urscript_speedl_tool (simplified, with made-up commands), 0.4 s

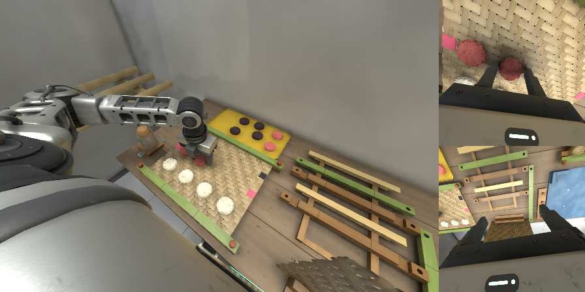R 404 126 78, 0 100 0, 85 0 -52, 110. L -64 424 312, 3 100 6, 90 0 -43, 56. Base. Head 31 49. Camera 1222, 0 75 66, 100 0 0

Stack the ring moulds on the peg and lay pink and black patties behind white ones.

right: speedl(in_tool([0.000, 0.000, 0.000, 0.00, 0.00, 0.00]), a=5)
right: rq_move(0)
left: speedl(in_tool([0.010, 0.009, -0.051, 0.00, 0.00, 0.00]), a=5)
left: rq_move(125)
set_base([0.000, 0.000, 0.000])
set_head([0.00, 0.00])
